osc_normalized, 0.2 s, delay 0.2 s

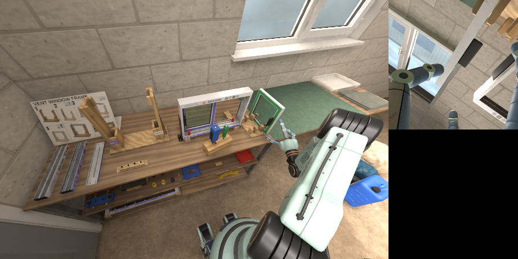R 380 -483 912, 94 -33 9, 33 95 2, 124, tips 0 -25 146, 81 47 141, -79 46 142. Base. Camera 47 186 1509, 63 -21 -75, -31 -95 0

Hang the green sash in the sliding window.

[0.080, -0.016, -0.005, 0.005, -0.005, -0.009, -0.75, 0.000, 0.000, 0.000, 0.000, 0.000, 0.000, 0.000, 0.000, 0.000, 0.000, 0.000, 0.000]
